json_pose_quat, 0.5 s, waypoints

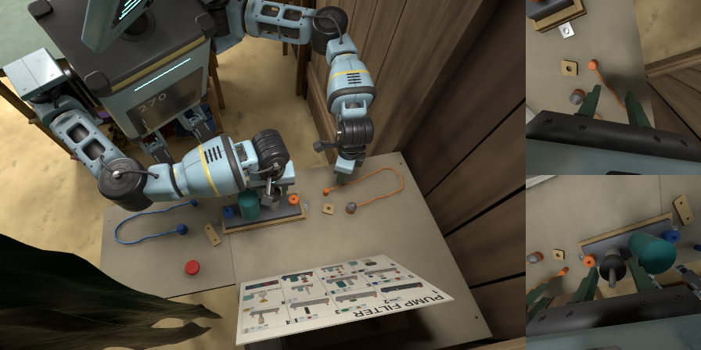R 534 48 146, 0 0 -100, -56 -83 0, 55. L 601 273 79, 1 1 -100, -48 88 1, 44. Base. Camera 813 -169 889, -40 27 -87, 65 76 -6
{"right": {"position": [0.534, 0.048, 0.146], "rotation": [0.002, 0.957, -0.291, 0.000], "gripper": 0.055}, "left": {"position": [0.601, 0.273, 0.079], "rotation": [0.005, -0.250, 0.968, 0.006], "gripper": 0.044}, "base": [0.000, 0.000, 0.000]}

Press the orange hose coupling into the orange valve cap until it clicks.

{"right": {"position": [0.531, 0.001, 0.214], "rotation": [0.002, 0.956, -0.292, 0.000]}, "left": {"position": [0.601, 0.257, 0.074], "rotation": [-0.001, 0.245, 0.970, 0.008], "gripper": 0.033}, "base": [0.000, 0.000, 0.001]}
